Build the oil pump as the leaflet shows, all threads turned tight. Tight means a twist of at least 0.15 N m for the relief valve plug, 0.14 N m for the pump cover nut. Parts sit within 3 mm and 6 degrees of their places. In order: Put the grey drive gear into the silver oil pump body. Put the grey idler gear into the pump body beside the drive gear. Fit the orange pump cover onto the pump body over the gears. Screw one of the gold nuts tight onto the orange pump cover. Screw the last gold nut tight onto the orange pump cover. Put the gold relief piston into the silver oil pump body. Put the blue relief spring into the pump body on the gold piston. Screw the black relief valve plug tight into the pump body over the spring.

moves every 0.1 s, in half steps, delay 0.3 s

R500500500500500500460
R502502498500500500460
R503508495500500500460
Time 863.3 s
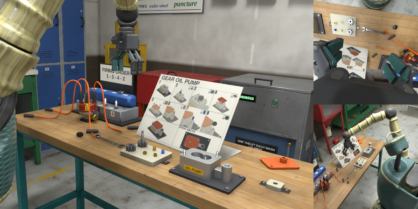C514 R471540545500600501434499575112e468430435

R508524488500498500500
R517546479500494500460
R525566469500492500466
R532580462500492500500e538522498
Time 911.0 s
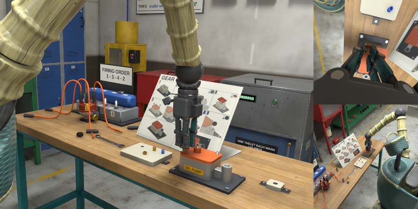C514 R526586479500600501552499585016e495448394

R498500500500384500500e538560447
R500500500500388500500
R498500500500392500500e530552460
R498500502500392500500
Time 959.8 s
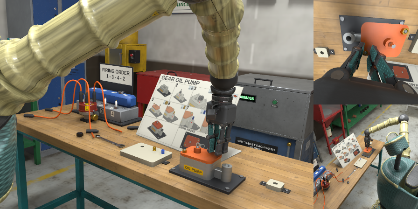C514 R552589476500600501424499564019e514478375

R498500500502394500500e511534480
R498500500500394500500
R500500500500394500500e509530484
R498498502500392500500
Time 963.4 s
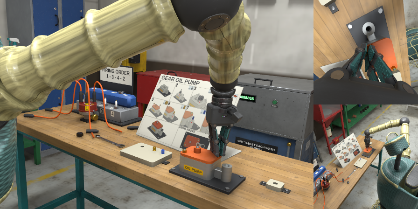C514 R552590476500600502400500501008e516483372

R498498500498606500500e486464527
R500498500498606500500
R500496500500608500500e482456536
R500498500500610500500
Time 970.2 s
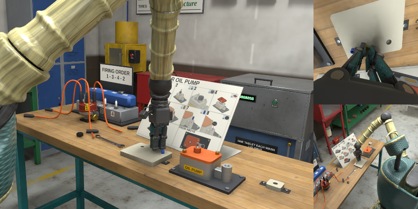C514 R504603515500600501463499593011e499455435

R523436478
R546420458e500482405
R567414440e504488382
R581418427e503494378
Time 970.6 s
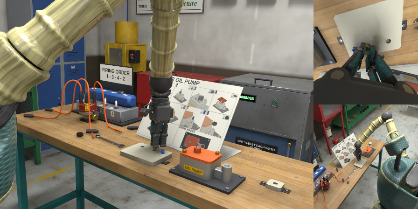C514 R506596514500600501463499593011e498452427

R584432423e501502388
R588456420e506512402
R588478420e510520417
R590496420e512526429
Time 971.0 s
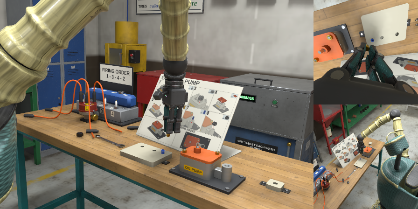C514 R521579501500600502463498593011e499451401

R588506420e514530437
R588524420e519536444
R585540425e523542456
R576558432e525544467
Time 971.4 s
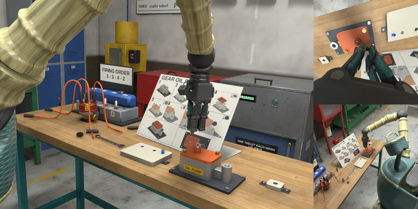C514 R540575483499600502463498593011e502457384

R560562445e525540481
R535548468e517526493
R514526487e508510501
hold
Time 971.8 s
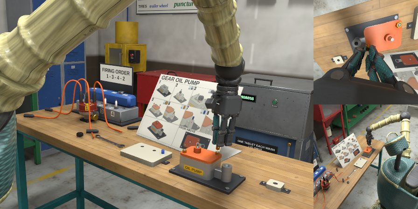C514 R556582469499600502463498593011e506464377

R500502500
hold
hold
hold
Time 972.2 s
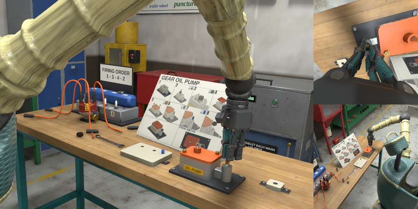C514 R561589465500600501463499593011e508468376

R498498500
hold
hold
hold
R498500500
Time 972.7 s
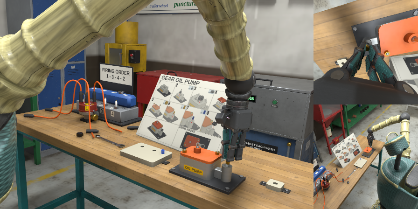C514 R561589464500600501464499593011e508468376

R498504500
R500506500
R500508500
R498510500
R498510500
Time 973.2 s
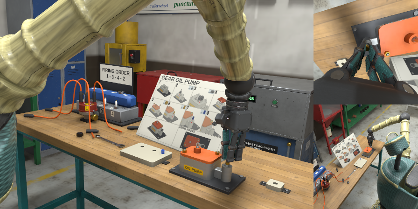C514 R561590464500600501464499593011e509468376

R500510500
R500510502
hold
R500504500500500498506
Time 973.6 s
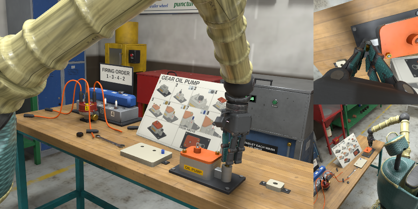C514 R561592464500600501464499593011e509469377

hold
hold
hold
hold
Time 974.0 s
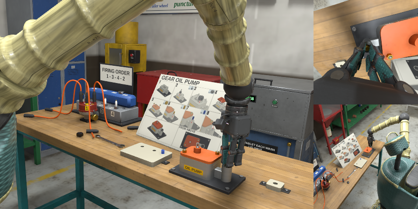C514 R561594464501600501463499593018e509469378

hold
hold
R498492502
R496480503
R493456507e487490486
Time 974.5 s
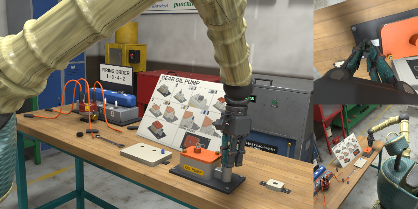C514 R561594464501600501464499593018e509469378

R484440515500498500518
R462444537500494500500
R437462559500490500500e487468529
R420482577500488500500e492472546
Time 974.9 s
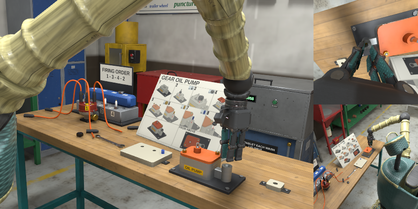C514 R560586466501600501463499593022e507466376

R414494582500488502500e494474560
R411502586500486502500e495478568
R409506586500486500500e496480572
R409524586500486500500e500486583
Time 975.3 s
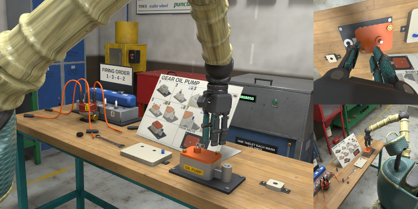C514 R544581481501600501455499590036e504459386

R411540584500486502500e502494593
R418554579502486502500e504504595
R427556569502488502500e505510590
R451540547e505510562
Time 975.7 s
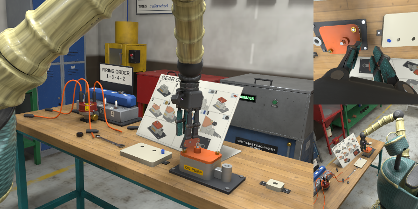C514 R524585499501600500446500584036e503456404

R476522524502496502500
R491508508
R496502501
hold
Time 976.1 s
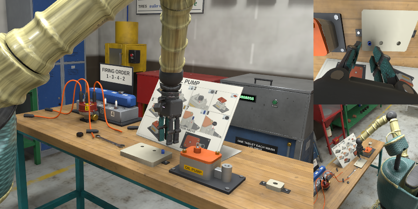C514 R513594510500600501441499581036e504457419

hold
hold
hold
hold
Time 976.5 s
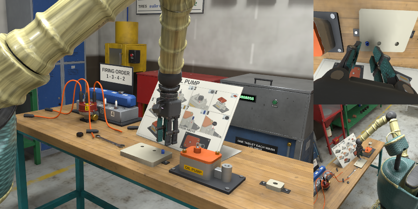C514 R512594510500600502441498581036e504457419

R500506502500500498486
R500514500
R498528500
R496538501
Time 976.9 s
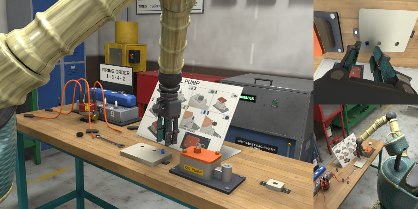C514 R513595510500600502441499581032e504457420

R498532500
R500518500
Re506508501
R498502498
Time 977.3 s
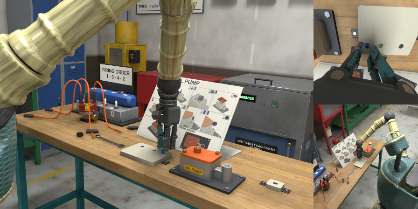C514 R512602510500600501441499581022e505459424

R500502500
hold
hold
R498498500498500500487
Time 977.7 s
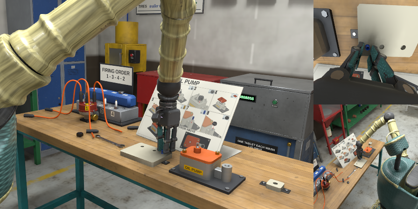C514 R512603510500600502441499581022e506460424

R498500500
hold
hold
hold
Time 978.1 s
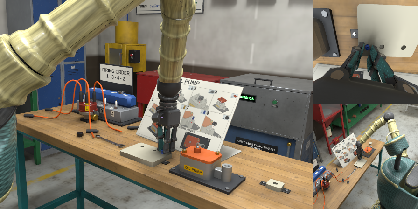C514 R512603510500600501441499581012e506460424

R500502500500500500497
hold
hold
R500494500
R502484498
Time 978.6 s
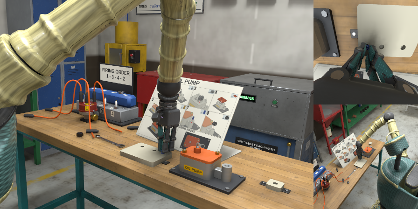C514 R512603510500600501441499581011e506460425

R510458488
R526434475e495482434
R549416453e495486401
R570414433e495492385
R582428423e497500387
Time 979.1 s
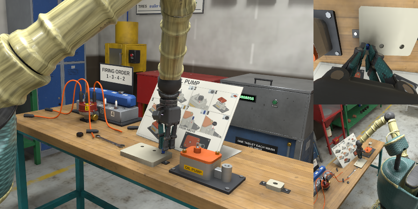C514 R514596508500600501441500581011e504457417

R588448420e501510398
R589472418e505520412
R591492417e507528424
R591510417e511534433
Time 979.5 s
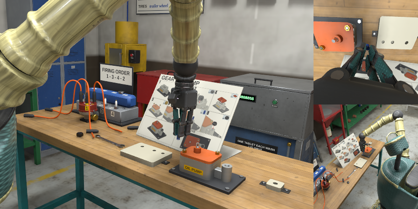C514 R527581496500600501441499581011e504457398

R587526418e515540443
R577544428
R561556443
R537546467
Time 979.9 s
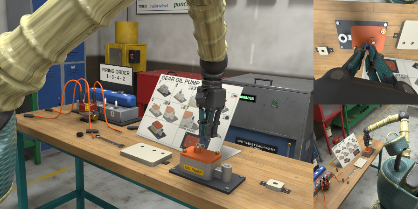C514 R549579476500600501441499580011e507465377

R516528485
hold
R500502500
R500502500
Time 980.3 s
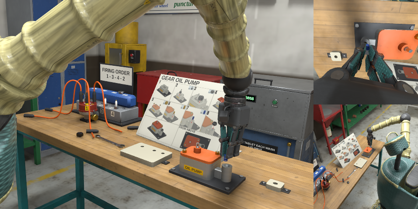C514 R560589466500600501441499581011e510471374

hold
hold
hold
hold
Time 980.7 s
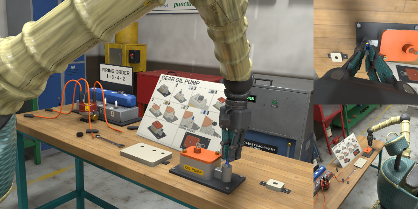C514 R561590465500600501441500581011e510471374

R500502500
R500506500
R500508500e505508495
R498508500
R498510500
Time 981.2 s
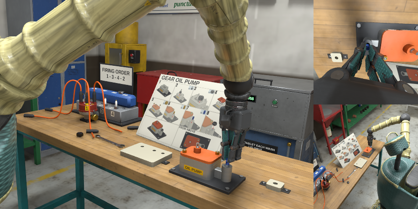C514 R561590465500600501441500581011e510471374

R500510500
R500508502
R498506500
R498506500
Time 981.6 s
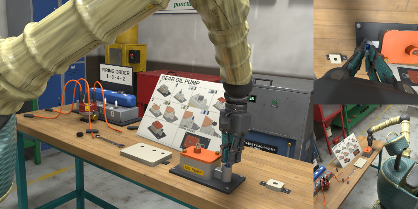C514 R561593465500600501441500581011e511472374

R500502500502500500507
R500500502
hold
R498500500
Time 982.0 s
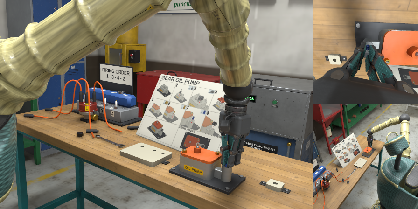C514 R561594465500600501441499581012e511473374

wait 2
R500492500
R498482500
R496458503
R489440508500494500500e482482487
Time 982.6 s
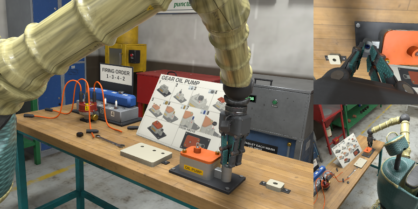C514 R561594465500600502441499581018e511473374

R467444522498480500500e484484491
R444458538498464500500e490486502
R422478554500448500500e496486513
R406492565500436500538e502490524
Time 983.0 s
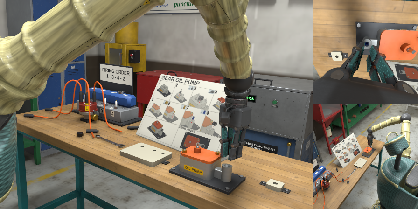C514 R559584466501600502438499578018e508470372

R398498568500432500500e506494534
R400500568500432500500e506496537
R398500568500432502500e509496543
R396500568500432502500e510496549
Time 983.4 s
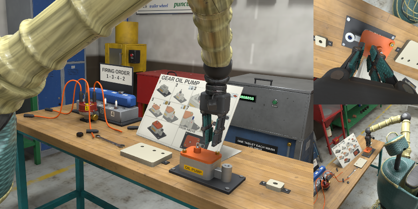C514 R541580478501600501412500547026e508467377

R398500568500432502500e509496555
R398500568500432502500e508496561
R396500568502432502500e507498566
R398500568502432502500e506498570
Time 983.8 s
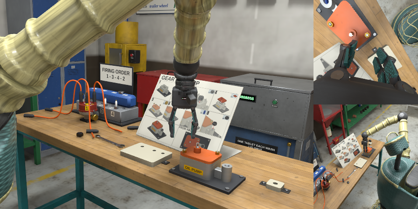C514 R519580493501600501400501497056e509465388

R398500568500430502500e503500579
R398500570500430502500e502502583
R398502568500432502500e500506585
R398500568500432502500e499506587
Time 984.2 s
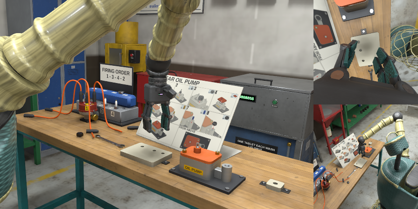C514 R497580507500600501415501448056e510464405

R396500568502432502500e495508592
R396502570502432502500e492510595
R396502570500432502500e488514597
R398504570500432502500e485520600
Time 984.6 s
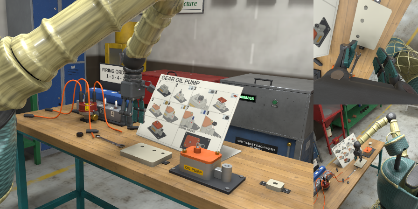C514 R475580522500600500452500412056e509464424

R398514570500430502500e482526607
R398528570502432502500e478534611
R396546570502432502500e475544618
R400558568502432502500e472554618
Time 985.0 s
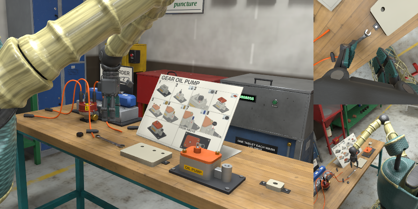C514 R452581536499600500501500400056e505468447

R407562562500438502500e469556613
R420554554500448502500e467552595
R446536538502464502500e478536561
R471518519502480500500e489520530
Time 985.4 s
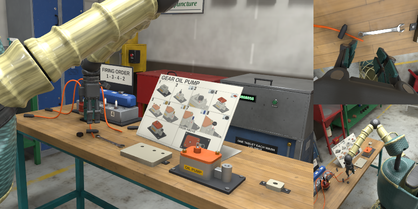C514 R430591551499600500550501414056e498478472

R491506508e498508511
R498502502502498502500e500502502
Re502500498
hold
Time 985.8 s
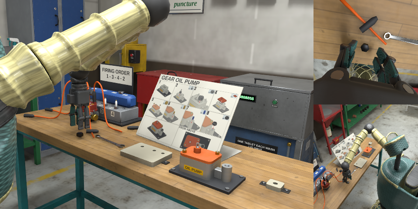C514 R420598557499600500569500428056e495483481

hold
R500500502
hold
hold
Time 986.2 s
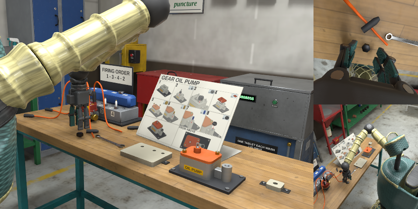C514 R420598557498600501569502428056e495483481

hold
hold
R500502500
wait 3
R500504498500500500488
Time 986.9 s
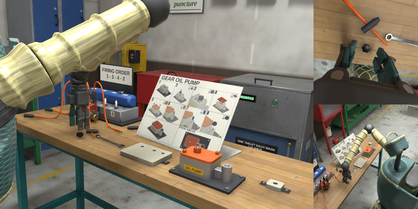C514 R420598558498600501569502428056e495483481

R500514500
R500528500500502498500
R502538500
R500530500500502500500e504518510
R502518500
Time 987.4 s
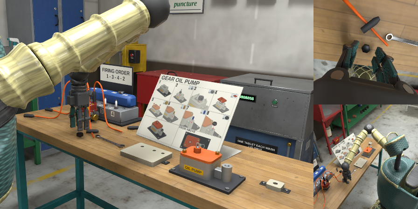C514 R420600558498600501569502428044e494484483

hold
R500502500
R498500500500500500468
hold
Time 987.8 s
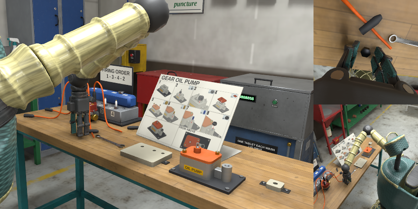C514 R421606558499600501568501427044e495487484

hold
hold
hold
hold
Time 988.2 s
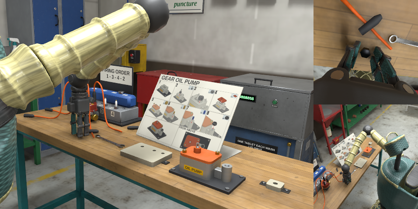C514 R421606558499600501568501427030e495487484

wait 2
R502494498
R509482492
R531454479
R554430462e537464421
R578414444e552462390
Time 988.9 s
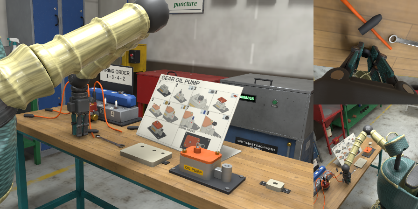C514 R421605557499600501568501427022e495486483

R594408433498498500500e557464369
R601410428e555470359
R601426428498498498500e546482364
R603452428498498498500e543496371
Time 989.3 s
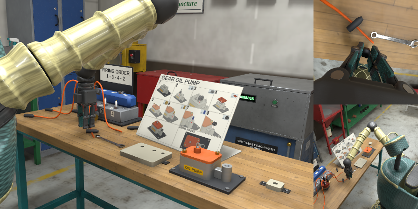C514 R432593550499600501568502427022e502480468

R603480428e540510380
R603494428498498500500e537520382
R603498428e531526383
R603500428500498498500e525528386
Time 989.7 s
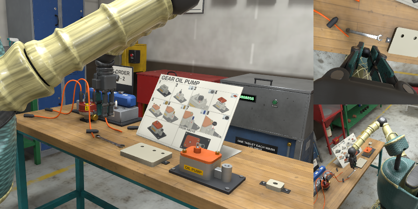C514 R454577534499600501569502428022e513476438

R603500428e519530387
R603500428498498498500e514532392
R603502428498498498500e508534395
R604502430498498498500e505536398
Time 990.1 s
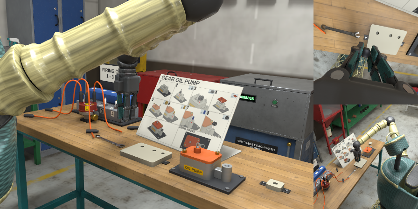C514 R480576517499600502570502429022e521483405

R604502430e500538403
R604500430500498498500e496540405
R603500428e493538410
R603500428498498498500e490536420
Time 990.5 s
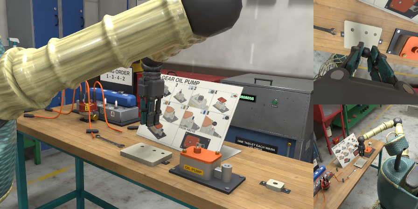C514 R502576501499600501571502430022e523491382

R603500428498498498500e488536427
R602500430e487534433
R604504430500498498500e488536441
R604520430e492542451
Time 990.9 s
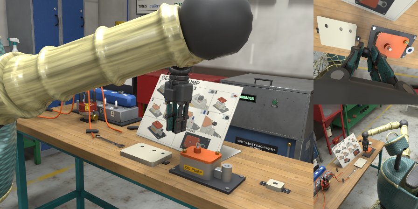C514 R525576485499600501572502431022e521500364

R598536433498498498500
R582554443498498498500
R558564460
R533550478
